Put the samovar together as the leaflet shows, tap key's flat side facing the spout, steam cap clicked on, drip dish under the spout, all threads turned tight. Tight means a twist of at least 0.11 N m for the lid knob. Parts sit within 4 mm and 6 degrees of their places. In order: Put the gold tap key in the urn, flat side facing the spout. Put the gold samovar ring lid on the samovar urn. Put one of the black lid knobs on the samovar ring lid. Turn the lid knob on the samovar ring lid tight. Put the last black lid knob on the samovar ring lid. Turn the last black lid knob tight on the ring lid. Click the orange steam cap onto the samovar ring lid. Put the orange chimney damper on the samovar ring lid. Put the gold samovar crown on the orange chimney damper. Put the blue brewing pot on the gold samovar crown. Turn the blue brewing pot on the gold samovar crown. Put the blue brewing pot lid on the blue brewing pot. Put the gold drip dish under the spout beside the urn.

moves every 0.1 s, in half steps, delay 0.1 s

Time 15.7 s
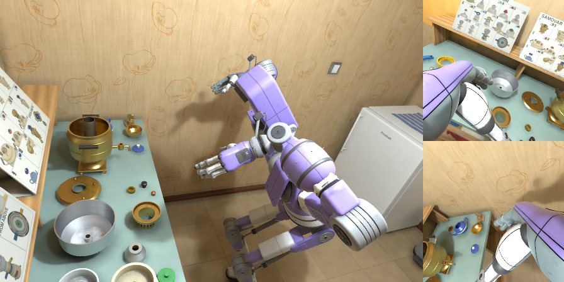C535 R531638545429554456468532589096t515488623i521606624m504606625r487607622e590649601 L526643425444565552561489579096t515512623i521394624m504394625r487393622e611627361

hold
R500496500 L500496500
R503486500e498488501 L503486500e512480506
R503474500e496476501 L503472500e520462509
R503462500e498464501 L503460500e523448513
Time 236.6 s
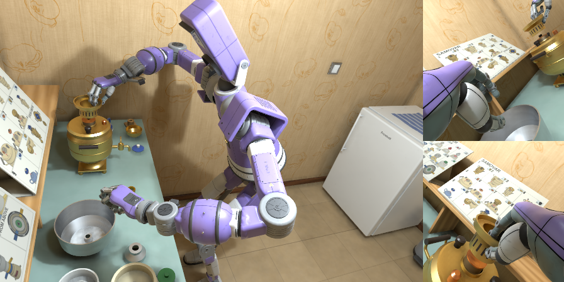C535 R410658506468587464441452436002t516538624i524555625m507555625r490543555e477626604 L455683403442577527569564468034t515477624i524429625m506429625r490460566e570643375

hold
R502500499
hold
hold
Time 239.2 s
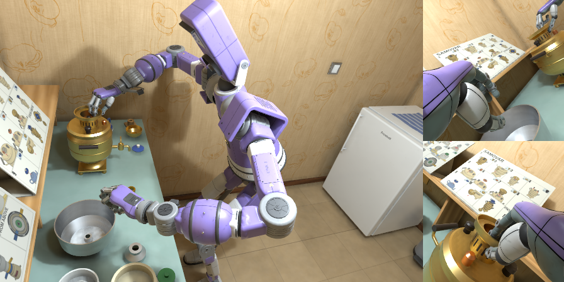C535 R410668505470588462439452438002t515538624i523555625m506555625r490543555e476628603 L455683403442577527569564468034t515477624i524429625m506429625r490460566e570643375

R502500503t500498500i500501500m500501500
R502498503t500498500i500502500m500501500
R502498503t500497500i500502500m500502500
R502498503t500494500i500506500m500505499r500499502
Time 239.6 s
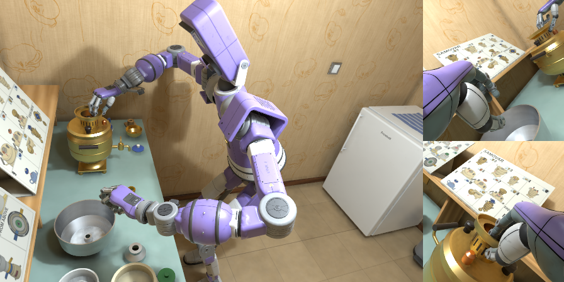C535 R410668506470588463438452438006t515536624i524558625m506558626r490543555e477628604 L455683403442577527569564468034t515477624i524429625m506429625r490460566e570643375

R502498503t500489500i500513499m500512499r500499505
R504496502t500485500i500517499m500519499r500499505
R504498502i500512500m500513500r500499505
R501498502m501505500r500499505
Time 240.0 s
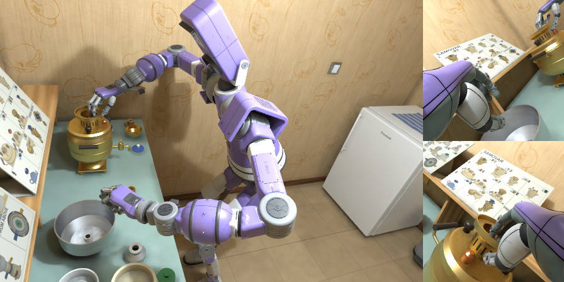C535 R411668506470588463438452438034t515524624i524572625m506573625r490542560e477628604 L455683403442577527569564468034t515477624i524429625m506429625r490460566e570643375

Ri500500501r500499504
Rr500499503
Rr500499502
R500496500t500503501i500497500m500498501
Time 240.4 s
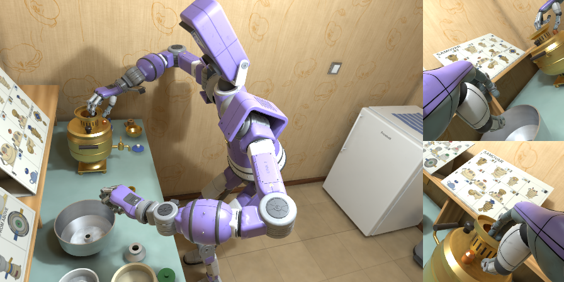C535 R411668507470588463438452438040t515519624i524574626m507575625r490541565e477628604 L455683403442577527569564468034t515477624i524429625m506429625r490460566e570643375

R500476500t500504501i500495500m500496501
R498454501t500505500i500495500m500496500
R494438502500498500500t500503499i500498499m500498499
R485438510502496499500t500508498i500495499m500496499r500500499
